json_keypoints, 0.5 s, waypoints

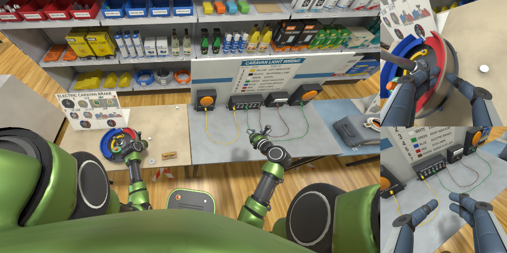R 494 -318 1106, 72 -27 -64, -35 -94 0, 21, tips 0 -19 145, 12 19 147, -12 18 147. L 437 429 902, 43 60 -67, 37 -80 -47, 12, tips 0 14 144, 12 -15 147, -12 -14 147. Base. Camera 98 9 1791, 49 6 -87, 12 -99 0
{"right": {"points": [408.1, -285.6, 1183.1, 501.2, -298.8, 1105.9, 487.2, -336.8, 1106.1], "thumb": [0.0, -19.3, 145.4], "index": [11.5, 18.6, 146.8], "middle": [-11.5, 18.1, 146.6]}, "left": {"points": [384.9, 356.9, 983.1, 442.8, 416.4, 894.9, 430.9, 441.8, 910.0], "thumb": [0.0, 14.2, 144.3], "index": [11.5, -15.1, 147.1], "middle": [-11.5, -14.5, 146.7]}, "base": [0.0, 0.0, 0.000]}

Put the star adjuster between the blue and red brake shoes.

{"right": {"points": [408.0, -285.8, 1183.3, 501.3, -298.6, 1106.1, 487.0, -337.1, 1106.2], "thumb": [0.0, -19.7, 145.0], "index": [11.5, 19.0, 146.1], "middle": [-11.5, 18.5, 146.3]}, "left": {"points": [361.4, 300.7, 1025.1, 417.5, 329.2, 919.4, 423.3, 374.7, 948.7], "thumb": [0.0, 25.4, 145.2], "index": [11.5, -25.0, 147.0], "middle": [-11.5, -26.0, 146.7]}, "base": [0.0, -0.1, 0.000]}
